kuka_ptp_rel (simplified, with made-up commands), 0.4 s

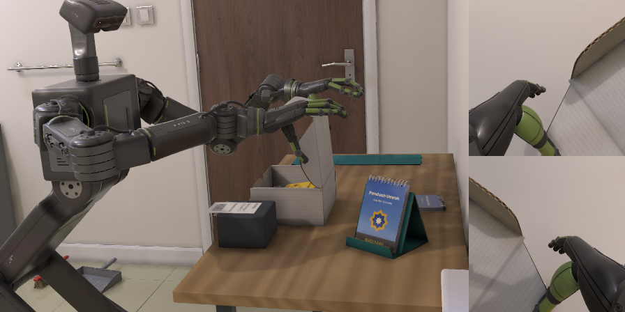R joints 84 49 -81 100 13 -36 74, 668 -159 230, 71 21 -67, 65 19 74, 96, tips 11 -18 119, 21 111 121, 4 112 122, -12 112 118, -28 110 99. L joints 51 30 -28 100 24 -49 24, 670 170 228, 71 -18 -68, -66 18 -73, 96, tips 11 18 119, 21 -110 123, 4 -112 122, -12 -113 119, -28 -110 98. Torso joints 322. Base. Camera 893 -1574 539, -28 93 -23, 96 27 -7

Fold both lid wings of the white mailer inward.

R: PTP_REL {A1 -0.59, A2 0.14, A3 0.61, A4 0.59, A5 0.06, A6 -0.45, A7 -0.45}
R: SET_thumb({thumb_x 3.0, thumb_y 0.3, thumb_z -0.3})
L: PTP_REL {A1 -0.34, A2 -0.04, A3 0.02, A4 0.40, A5 -0.33, A6 -0.12, A7 0.22}
L: SET_thumb({thumb_x 2.2, thumb_y -0.2, thumb_z 0.7})
SET_torso({t1 1.2})
